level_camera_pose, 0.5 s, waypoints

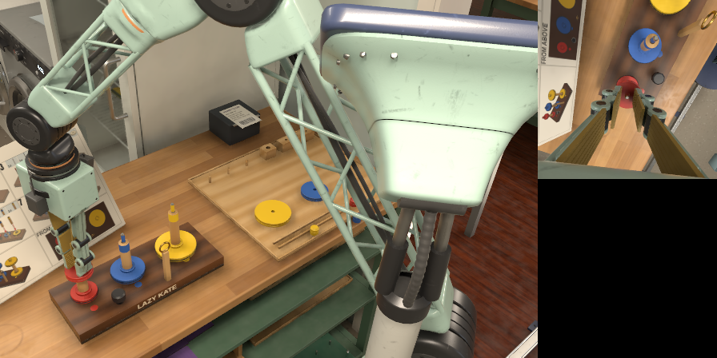R -356 866 821, 0 100 0, 82 0 -57, 23. Base. Camera 1012, 2 62 79, 100 -4 0
R411717455500600500582500443023 B500500500

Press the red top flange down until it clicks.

R411716455
